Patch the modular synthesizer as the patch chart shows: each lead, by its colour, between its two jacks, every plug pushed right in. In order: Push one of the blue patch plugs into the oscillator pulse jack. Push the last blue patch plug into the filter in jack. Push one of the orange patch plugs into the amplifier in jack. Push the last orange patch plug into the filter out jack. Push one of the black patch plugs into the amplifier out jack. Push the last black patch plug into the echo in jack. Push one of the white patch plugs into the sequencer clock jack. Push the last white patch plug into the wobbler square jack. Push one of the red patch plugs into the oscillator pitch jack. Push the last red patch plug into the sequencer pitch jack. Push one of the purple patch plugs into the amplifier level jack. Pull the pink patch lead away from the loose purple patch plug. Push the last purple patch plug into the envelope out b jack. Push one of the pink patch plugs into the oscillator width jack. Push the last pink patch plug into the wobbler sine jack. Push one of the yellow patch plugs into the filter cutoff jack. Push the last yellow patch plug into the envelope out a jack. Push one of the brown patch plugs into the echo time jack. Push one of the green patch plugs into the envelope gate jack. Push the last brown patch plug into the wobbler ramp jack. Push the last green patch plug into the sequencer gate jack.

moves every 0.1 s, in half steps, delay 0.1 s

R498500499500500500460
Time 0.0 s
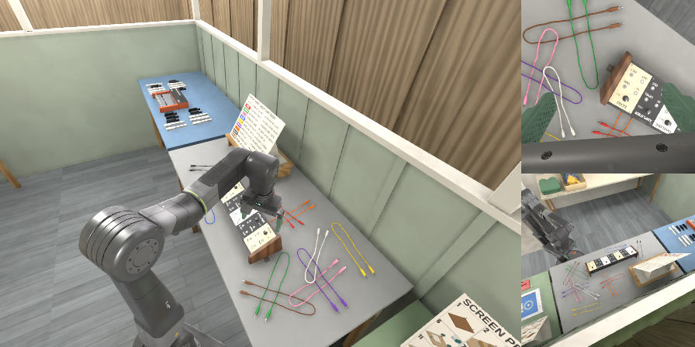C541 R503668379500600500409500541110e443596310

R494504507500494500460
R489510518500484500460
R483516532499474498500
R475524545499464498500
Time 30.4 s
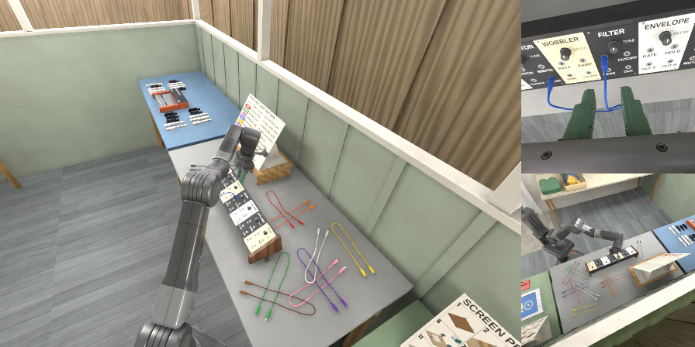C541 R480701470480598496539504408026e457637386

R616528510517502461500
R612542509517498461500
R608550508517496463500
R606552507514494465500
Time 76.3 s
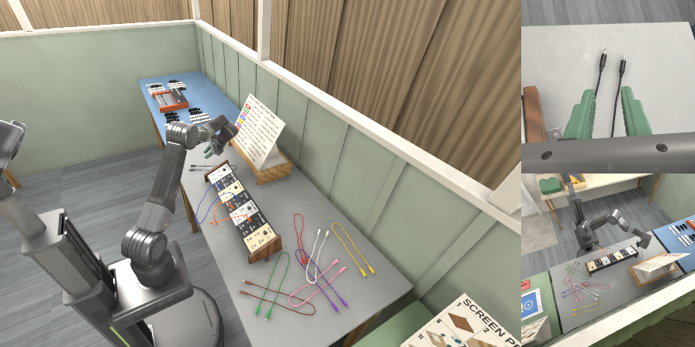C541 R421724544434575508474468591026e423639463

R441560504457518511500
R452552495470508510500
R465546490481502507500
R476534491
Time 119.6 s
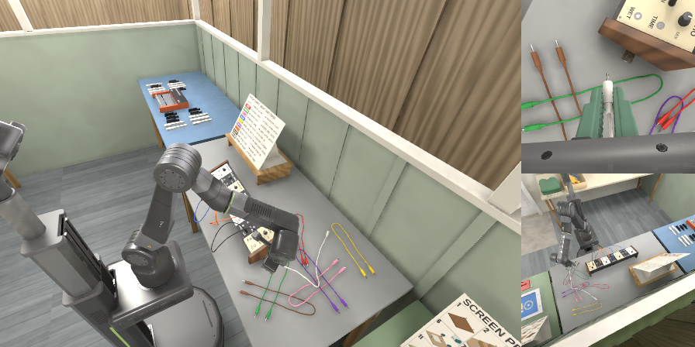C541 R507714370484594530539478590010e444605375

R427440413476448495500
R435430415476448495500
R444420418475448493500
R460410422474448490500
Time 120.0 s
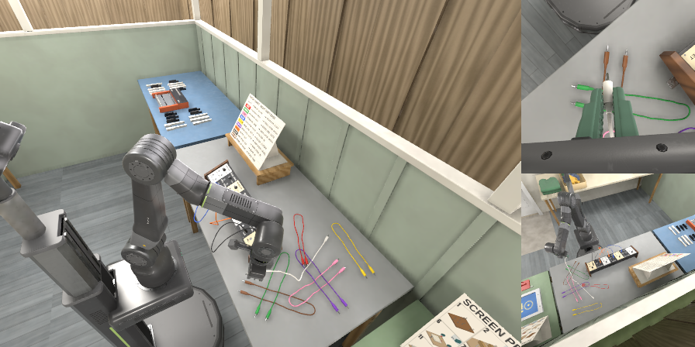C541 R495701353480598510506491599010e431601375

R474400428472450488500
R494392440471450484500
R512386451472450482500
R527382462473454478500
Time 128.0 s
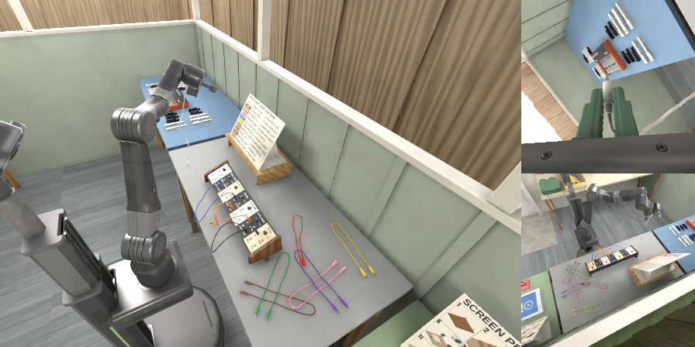C541 R419631554478557579475575439010e404603418

R523618440468496497500
R523616440469496498500
R523614440469498500500
R523614440469500500500
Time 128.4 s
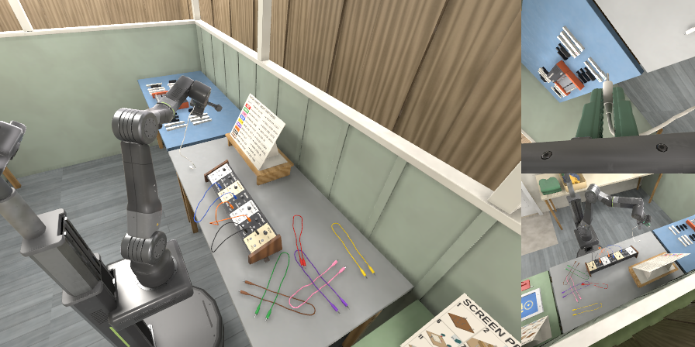C541 R425658541477574563479559422010e406602417

R523616442471500500500
R525616443475500501500
R526614445477502502500
R525614447477502502500
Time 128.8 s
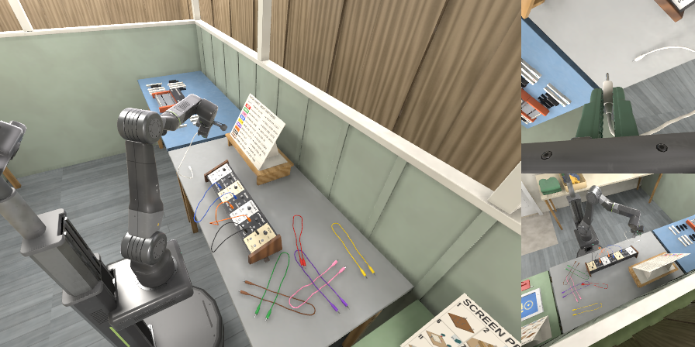C541 R430684529476585546478542412010e408604420

R524612453479502502500
R523604461483502501500
R524592474489500501500
R525582486494500500500
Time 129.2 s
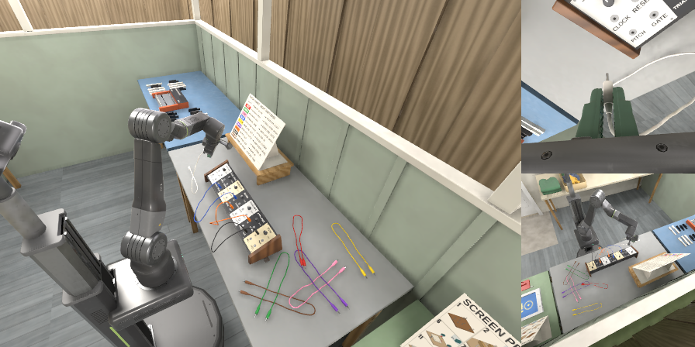C541 R435708520475591534477528407010e412607427

R523566500
R518552509
R514538508
R510528503
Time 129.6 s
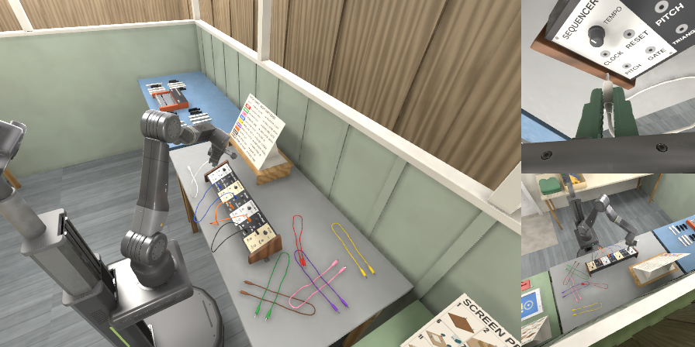C541 R440722521475591532476526406010e417613435

R504512499
R501502496
hold
R499498498
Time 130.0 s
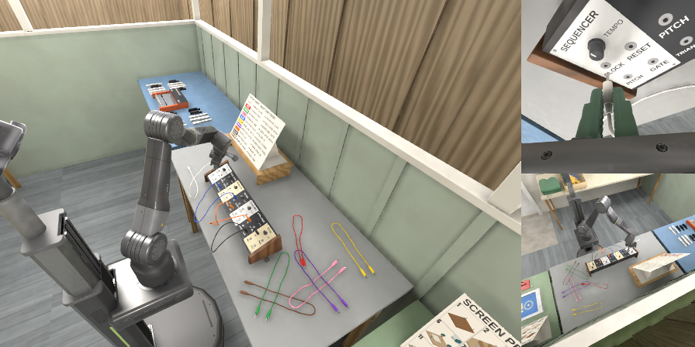C541 R441725521475591532476526406010e418614438

hold
hold
R499496496
hold
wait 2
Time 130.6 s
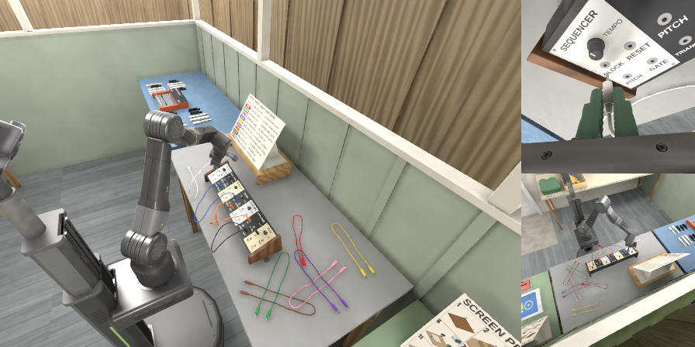C541 R441725521475591532476526406010e418614437

R501498498
R502502501502500501500
R504504501504500501500
R504506499
R504508499
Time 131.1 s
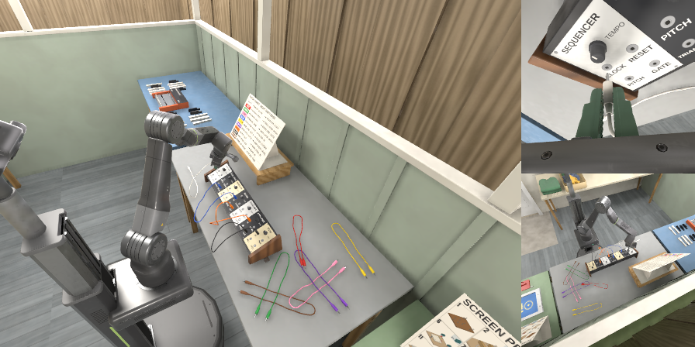C541 R442726522474591534476528407010e419615438

R504510499
R504510499
R502508499
R502508501
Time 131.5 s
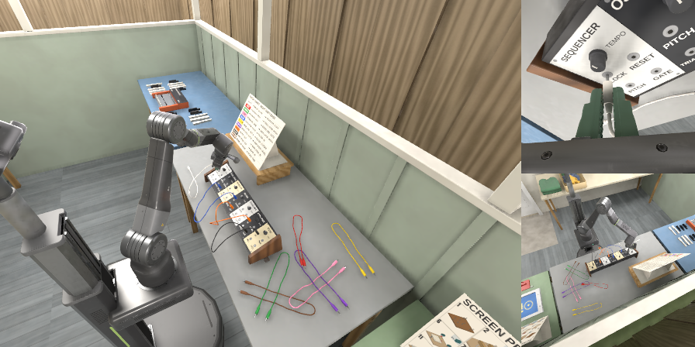C541 R442728522474591534476528407010e420616439

R504512501
R504514501
R504512501
R506516502
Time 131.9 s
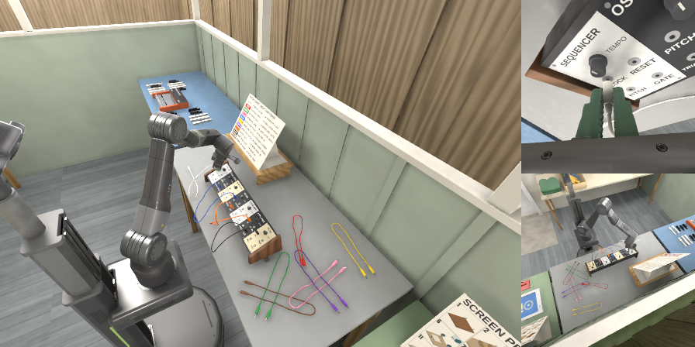C541 R443729522474590534476528407010e420617440

R506518502
hold
hold
R502510501499500498500
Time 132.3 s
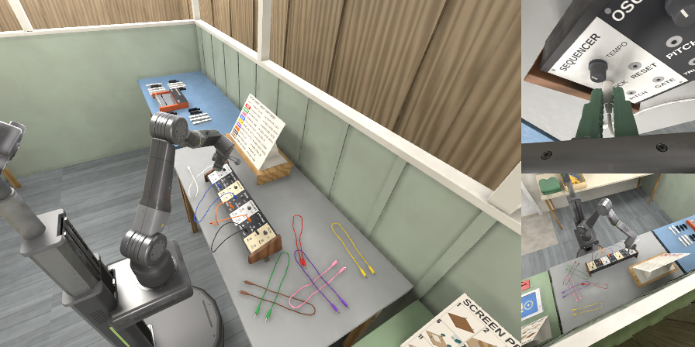C541 R443730522474590534476528407010e421618441

R502508501
R501502498
R499498498501500498510
R499498498501500498508
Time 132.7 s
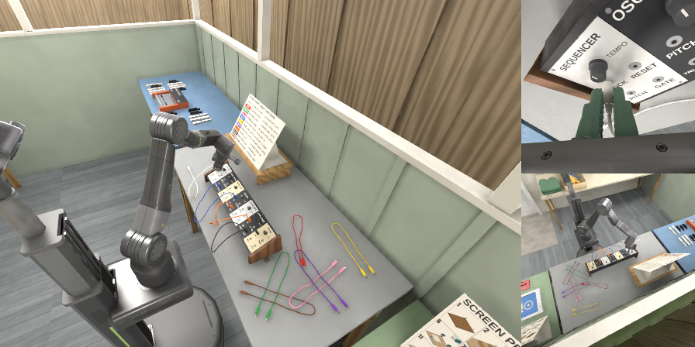C541 R443730522474591534477528407010e421617441

hold
hold
hold
hold
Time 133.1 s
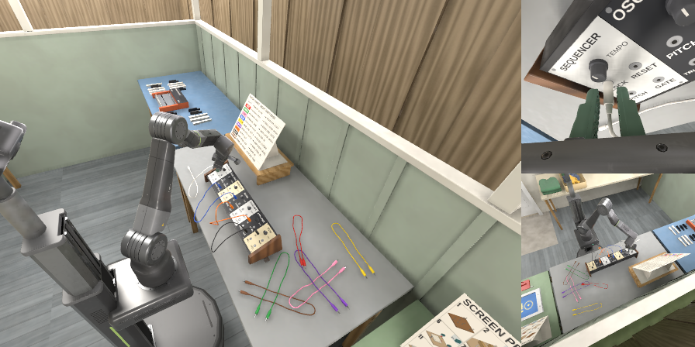C541 R443730522475591534477528407018e421617441

R501494496
R505480491
R506462485
R508444477
R507428475
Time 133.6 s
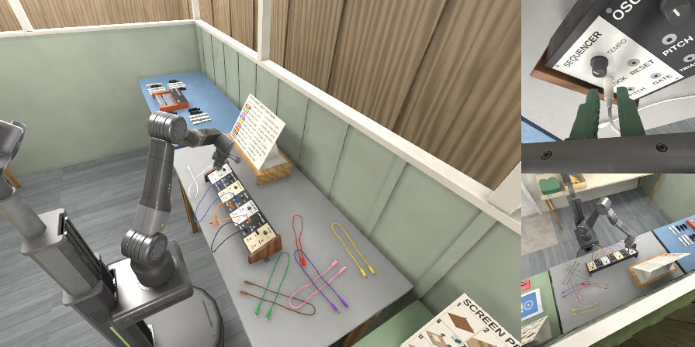C541 R444726521475591534477528407018e420615438

R497410472499504502500
R485406473498514508508
R472424482494532521500
R464450494491550533500
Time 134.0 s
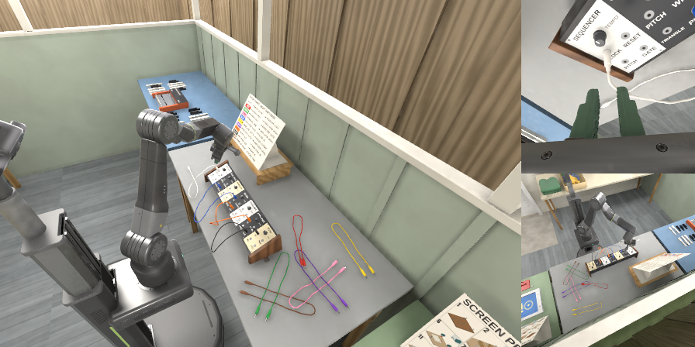C541 R444708516474590535471527408018e417608427

R462474502490556537500
R463488504489556538500
R465498507487556540500
R466502509485554539500
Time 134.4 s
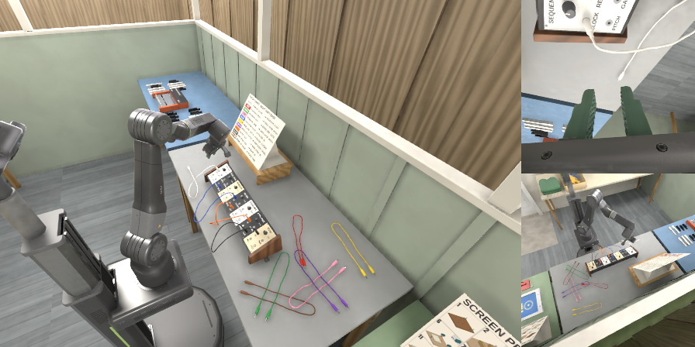C541 R436701516466585540433508426026e414605422

R466506511485554539500
R466508511484554541500
R466508511482552541500
R468508512482552541500
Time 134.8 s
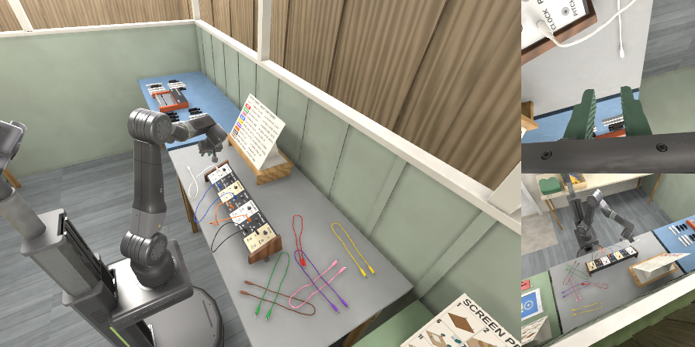C541 R427703519458578547410472466026e414606423

R468510512480552542500
R470510510480550542500
R470510512480550542500
R470512510479550544500
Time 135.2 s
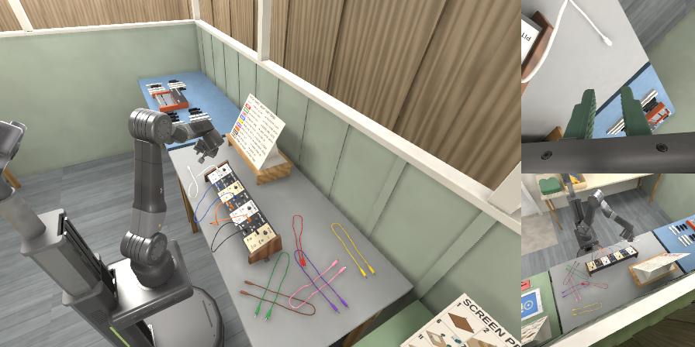C541 R421705522454572552416446502026e414606424

R470512510479548544500
R472512511477548543500
R472512511477548543500
R472512511477546545500
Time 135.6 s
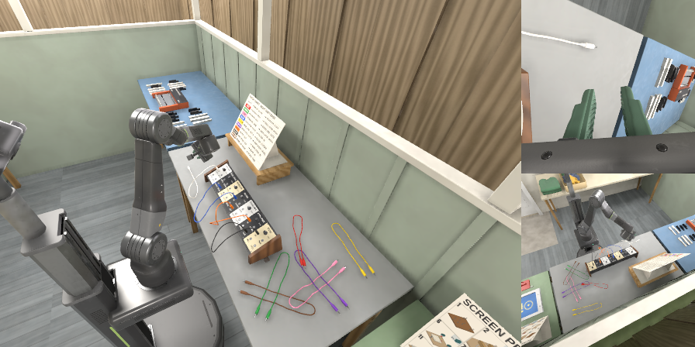C541 R414709525452565559452425545026e413607427

R472512511477546545500
R473514509477546545500
R474518509475546545500
R476520510475544545500
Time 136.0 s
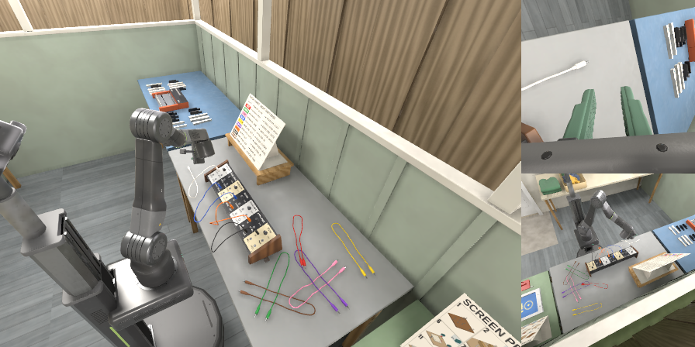C541 R409712528452560564492425566026e412608429

R476524510475544545500
R479526509474544547500
R481532509474544547500
R484540512474544547500
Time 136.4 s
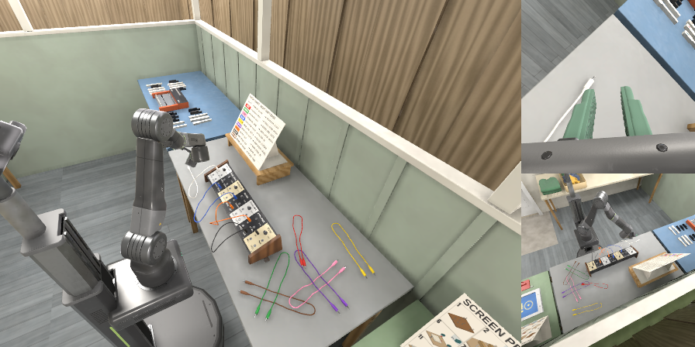C541 R403717531454557568540445573026e412611433

R486548513473542544500
R486556513473538542500
R487560517478534540500
R489562518483530532500
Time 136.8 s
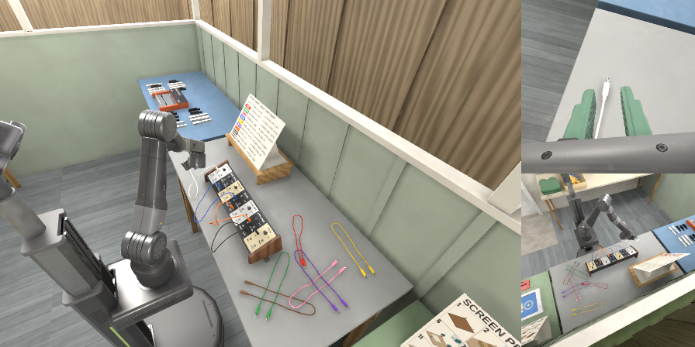C541 R400728534457556571576480562026e412616441

R491558518488520521500
R489548518492510512500
R489534516
R490520512501500498500
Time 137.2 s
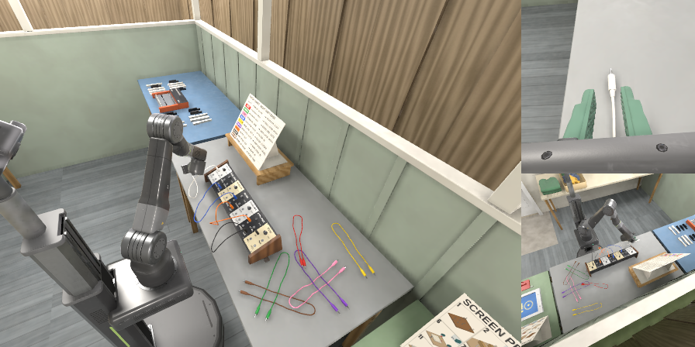C541 R398741539458556572587501550026e414625452

hold
hold
R501498498
hold
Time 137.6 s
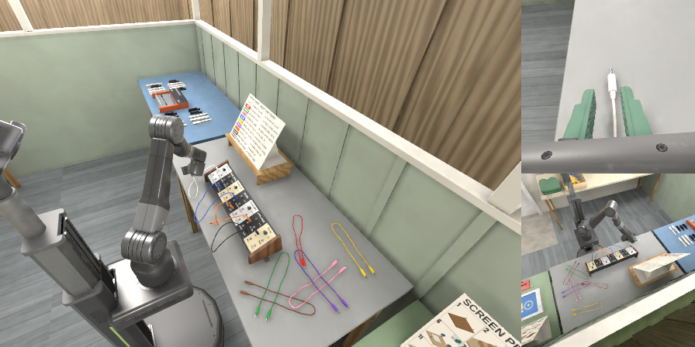C541 R397744540459556572587500550026e413627454

hold
R496508505497500497495
R494516513491500495500
R491520518489500495500
R490522520493500496500
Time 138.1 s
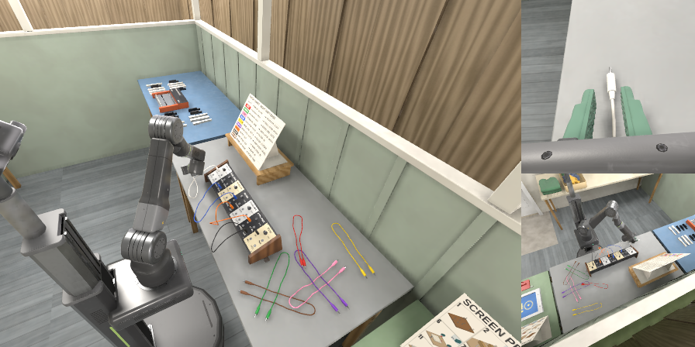C541 R396746542460559570587500550021e412628456

R491520518497500497500
R491516516
R491510510
R494508507
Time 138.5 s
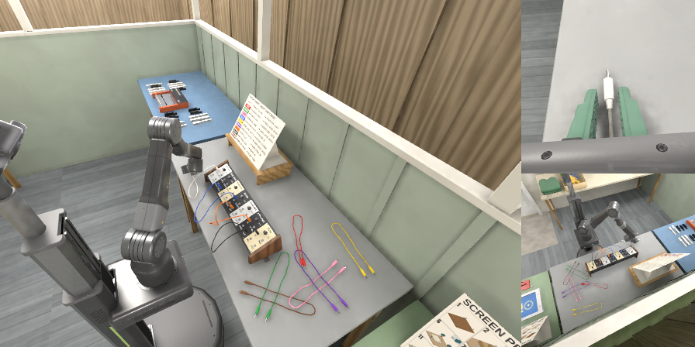C541 R394750547461563567587500550021e409632460

hold
R500500500500500500479
hold
hold
